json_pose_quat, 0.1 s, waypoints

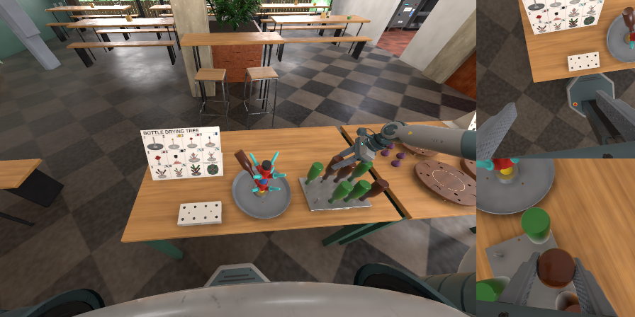R 582 -521 203, 20 35 -91, 86 -50 0, 52. L 447 356 724, 0 0 -100, 0 -100 0, 128. Base. Camera 132 -7 821, 64 -4 -77, -7 -100 0
{"right": {"position": [0.582, -0.521, 0.203], "rotation": [0.103, -0.848, -0.488, -0.179], "gripper": 0.052}, "left": {"position": [0.447, 0.356, 0.724], "rotation": [0.000, -1.000, 0.000, 0.001], "gripper": 0.128}, "base": [0.000, 0.000, 0.000]}

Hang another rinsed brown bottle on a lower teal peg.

{"right": {"position": [0.621, -0.500, 0.243], "rotation": [0.132, -0.868, -0.449, -0.164], "gripper": 0.038}, "left": {"position": [0.447, 0.357, 0.723], "rotation": [0.000, -1.000, -0.001, 0.000]}}
